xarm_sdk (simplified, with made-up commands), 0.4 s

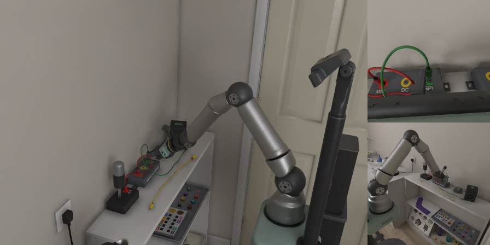R 686 -133 83, 84 0 -55, 0 -100 0, 12. Camera 10 1392 1069, 29 -85 -44, -94 -33 3
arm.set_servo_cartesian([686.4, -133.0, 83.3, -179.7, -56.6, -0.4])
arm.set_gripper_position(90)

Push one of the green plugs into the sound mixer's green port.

arm.set_servo_cartesian([686.0, -132.2, 82.2, -180.6, -57.0, 0.4])
arm.set_gripper_position(2)
